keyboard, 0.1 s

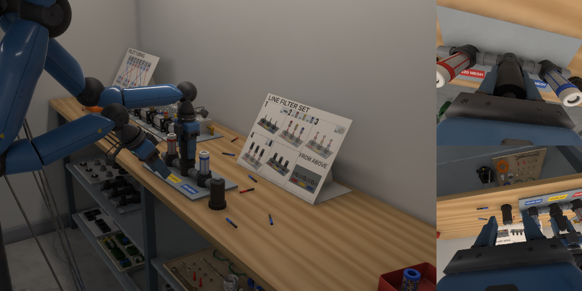R -167 545 1243, 47 82 33, -58 0 81, 53. L -109 615 1556, 0 100 0, 59 0 -81, 47. Base. Camera 711, 0 35 94, 100 0 0

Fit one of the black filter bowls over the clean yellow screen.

L> e2 z13
